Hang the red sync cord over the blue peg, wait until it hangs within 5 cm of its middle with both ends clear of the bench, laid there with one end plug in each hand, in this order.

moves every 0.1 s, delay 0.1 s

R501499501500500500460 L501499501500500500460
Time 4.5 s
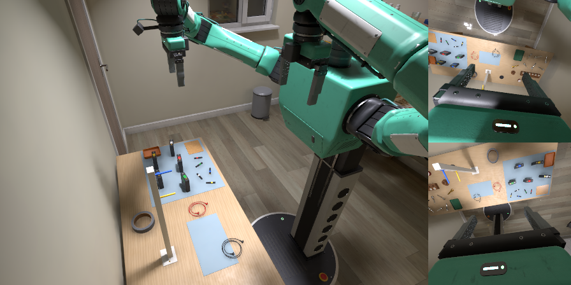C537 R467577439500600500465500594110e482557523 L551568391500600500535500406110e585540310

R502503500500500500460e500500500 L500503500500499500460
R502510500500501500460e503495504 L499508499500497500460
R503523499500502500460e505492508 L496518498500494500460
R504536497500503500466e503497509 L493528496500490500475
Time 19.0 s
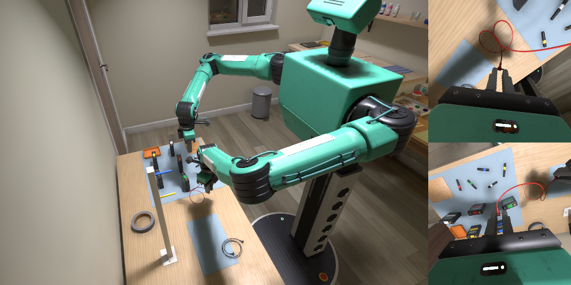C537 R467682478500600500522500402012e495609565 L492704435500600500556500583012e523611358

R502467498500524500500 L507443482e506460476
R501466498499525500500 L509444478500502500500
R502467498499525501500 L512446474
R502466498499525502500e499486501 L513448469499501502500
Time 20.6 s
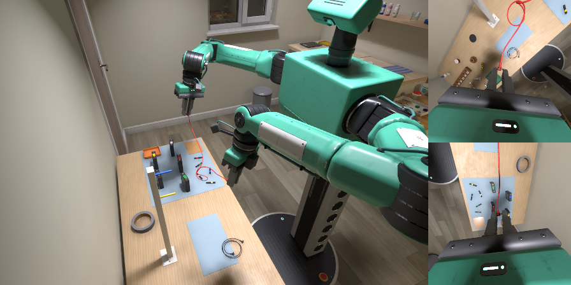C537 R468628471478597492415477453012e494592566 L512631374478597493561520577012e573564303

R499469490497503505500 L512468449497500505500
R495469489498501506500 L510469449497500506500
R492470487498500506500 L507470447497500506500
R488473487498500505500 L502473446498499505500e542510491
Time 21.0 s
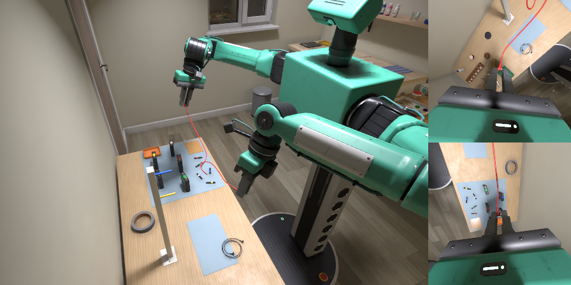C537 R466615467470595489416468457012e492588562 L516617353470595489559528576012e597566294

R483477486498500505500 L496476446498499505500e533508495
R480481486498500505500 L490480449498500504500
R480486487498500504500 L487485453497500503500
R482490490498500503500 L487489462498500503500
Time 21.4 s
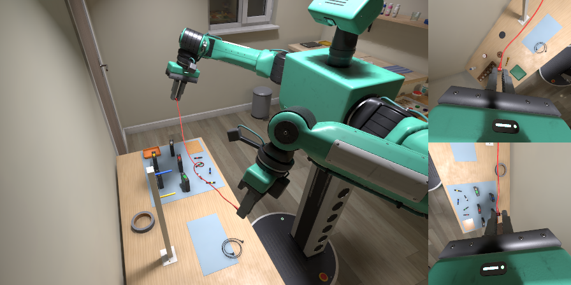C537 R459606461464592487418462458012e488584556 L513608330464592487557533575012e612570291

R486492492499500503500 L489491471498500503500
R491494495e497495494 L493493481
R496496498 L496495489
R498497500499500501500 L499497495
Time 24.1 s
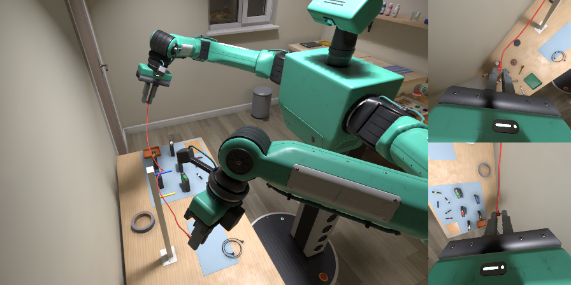C537 R434607454460591485420458458012e483584546 L489609315460591485556537575012e599568293

R500532501497499499500 L500530501503500501500
R501540500495499498500 L501537501504501502500
R501546500493498497500e505522512 L501542502506502503500e504517496
R502551499491498497500 L501547503508502504500e505519496
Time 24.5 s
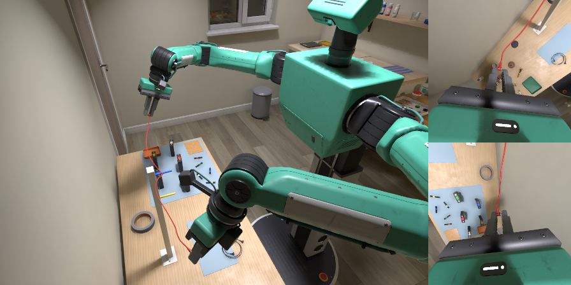C537 R433622454462591480419457460012e484591549 L489623315458590491556534576012e600574291

R502551496490498497500 L500548504510502504500e505521496
R503552493489497496500 L498549507511503505500e501523497
R503551489487497495500 L495548509512503505500e498521498
R503550485486497495500 L492547512513503506500
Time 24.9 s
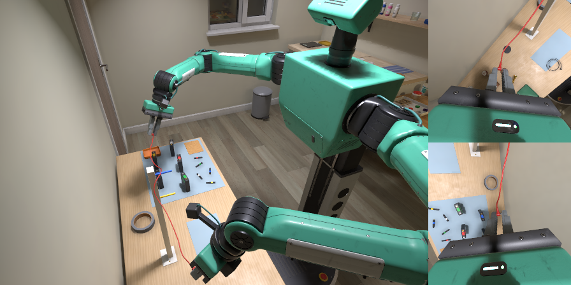C537 R434644451468588466418456463012e488602555 L488643317453588505557525578012e603582289

R503549481486497495500 L489546515514503506500
R503548476486496495500 L487545518514504506500
R503546473485496495500 L485543521514504507500
R505544470486497495500e500529485 L484542524513503507500
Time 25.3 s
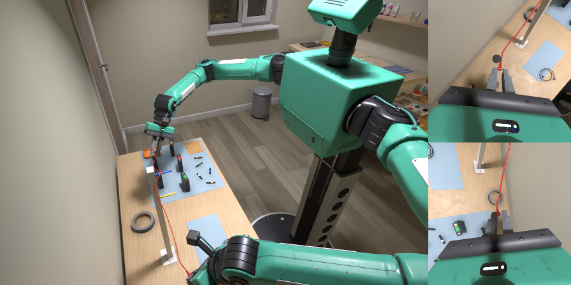C537 R435665442476582447417455468012e490614555 L483663323448581525559514579012e600592289

R508541468486498495500e499528481 L484539528513503506500
R511538466487498496500 L486536531512503506500
R514537464488497496500 L486534534511502505500
R516533461490497497500 L486531537509502505500
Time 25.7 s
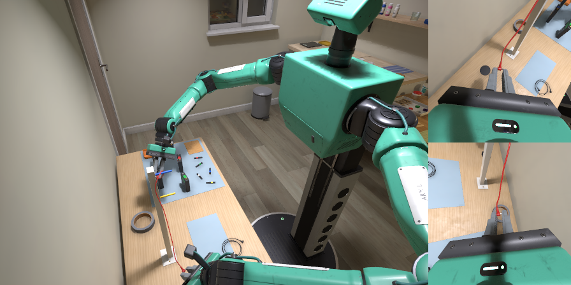C537 R438683429484571432415455473012e490626549 L476679335443571541562504579012e593605291

R516528461492498498500 L486527538508502504500
R516523463494499498500 L488523537506501503500
R516519465496500499500 L489518534504501502500e478518512
R514515469497500500500 L490513531
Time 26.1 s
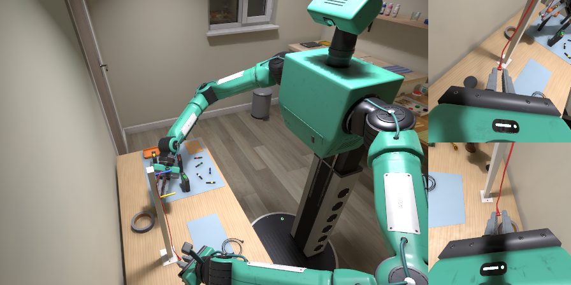C537 R443695413488564424414455476012e490638537 L470690350441564550563498577012e585617296

R512511474 L491509526501500501500
R510507480 L492506521
R508505484 L494504517
R506502489 L497502512
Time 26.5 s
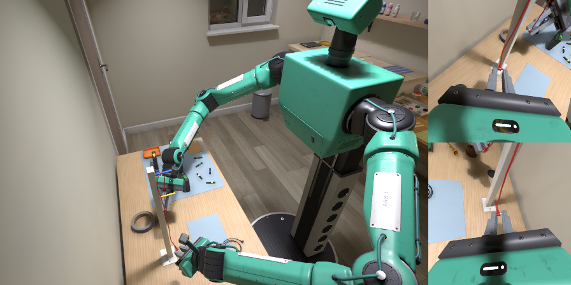C537 R448699402488562423414454477012e490643528 L466695360440562551564498577012e578620300

R504501494 L499501508
R503500497
hold
L501499501
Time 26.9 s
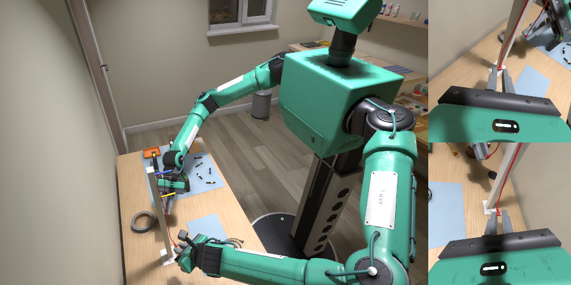C537 R449700399488562423414454477012e490644525 L465695362440562551564498577012e575620301

hold
R501499501500500499538 L501499501500500500538
hold
R501498501500500500500
hold
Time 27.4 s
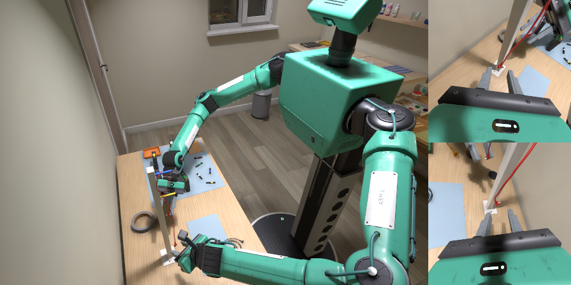C537 R449700399489562423414455476048e490644525 L465695362440562551564498577046e575620301

hold
hold
hold
R502496505501500500500 L504496498499500499500
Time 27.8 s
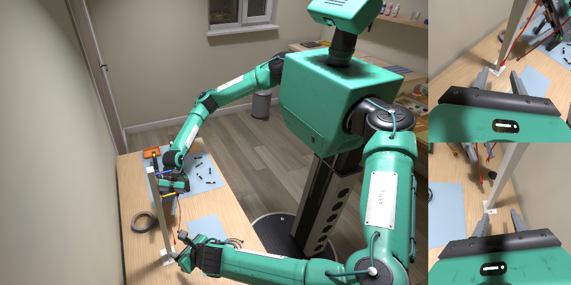C537 R449700399488562423414455476050e490644525 L465695362440562551564498577050e575620301

R503492511503500500500 L509492495498500498500
R504486520505500500500e495485513 L516485489496500496500
R505481528507500499500e494479520 L522479484495500495500
R506477537508500499500 L529476478495500494500
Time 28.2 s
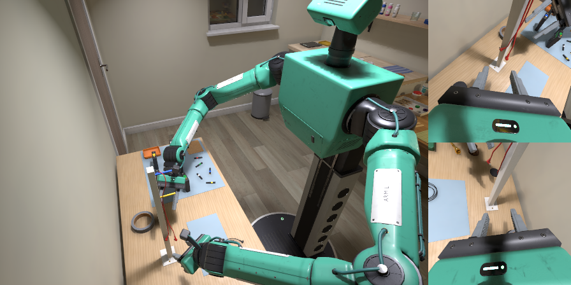C537 R450697405488566426414456474050e489641529 L470692359443566548563498577050e576614299

R509477543509499498500 L535476475494501492500
R510477546510499498500 L539476474494500492500
R510479546510499499500 L539478474494500492500e530473489
R510482544510500499500 L538481475494500492500
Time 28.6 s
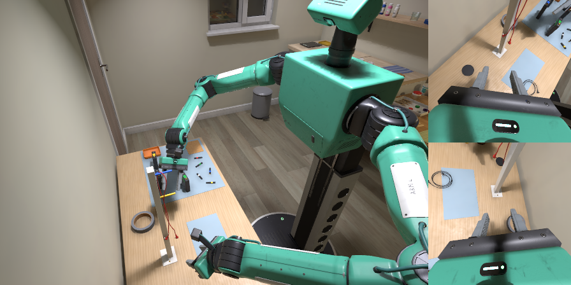C537 R453687422490576435413462469050e489631542 L484682348450575542563498578050e587601293

R509484541510500498500 L534483477494500492500
R508487534509500498500 L529486482494501493500
R506489526507499499500 L523489486495501494500
R505493518505499499500 L516493490496500495500
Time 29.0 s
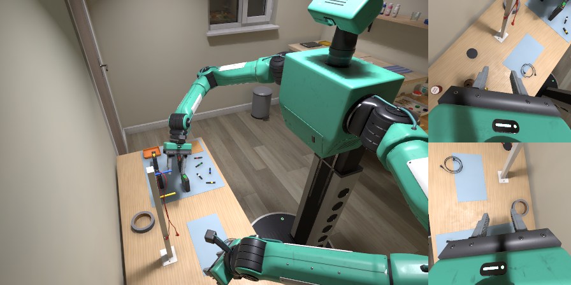C537 R457681438492584446412468464050e492623553 L497676339458583536563499577050e599593289

R503495512503500499500 L510496494
R502497506 L504497498
R501498502501500500500
hold
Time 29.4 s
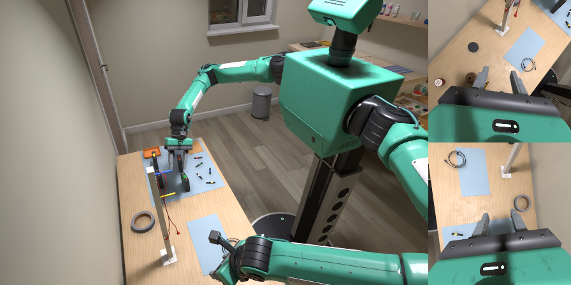C537 R458679442493586449412471463050e493621557 L500675336460586533563499578050e603592289

L501499501
hold
hold
hold
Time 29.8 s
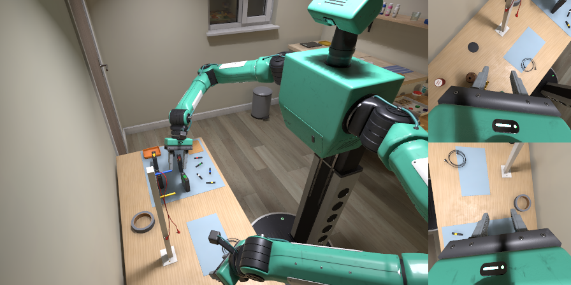C537 R458679442493586450412471463050e492621556 L500675336461586534563499577050e603592289

hold
hold
hold
hold
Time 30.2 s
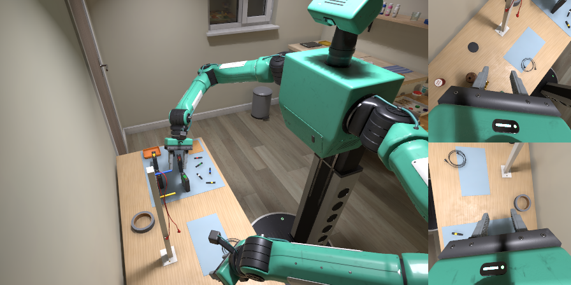C537 R458679442493586450412471463050e492621556 L500675336461586534563499577050e603592289

hold
hold
hold
hold
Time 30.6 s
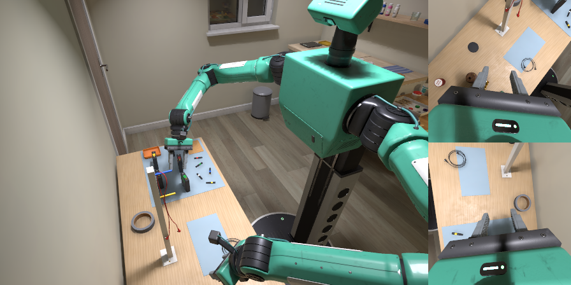C537 R458679442493586450412471463050e492621556 L500675336461586534563499578050e603592289

hold
hold
hold
hold
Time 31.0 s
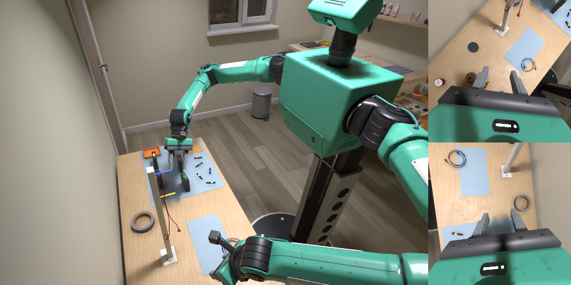C537 R458679442493586450412471463050e492621556 L500675336461586534563499577050e603592289

hold
hold
hold
hold
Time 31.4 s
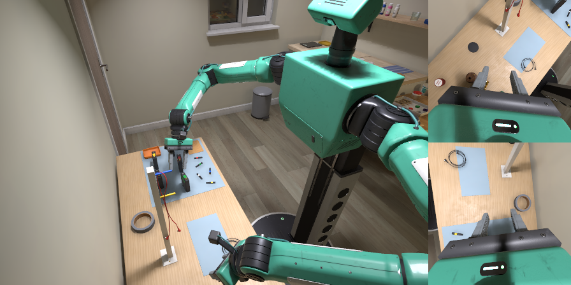C537 R458679442493586450412471463050e492621556 L500675336461586534563499577050e603592289

hold
hold
hold
hold
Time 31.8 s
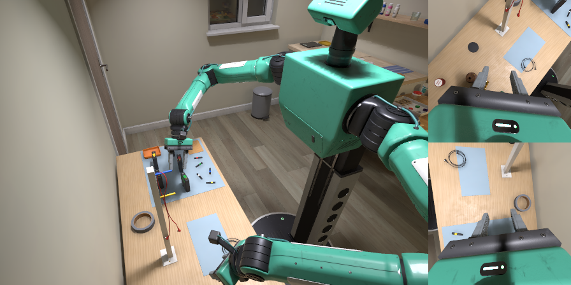C537 R458679442493586450412471463050e492621556 L500675336461586534563499577050e603592289

done
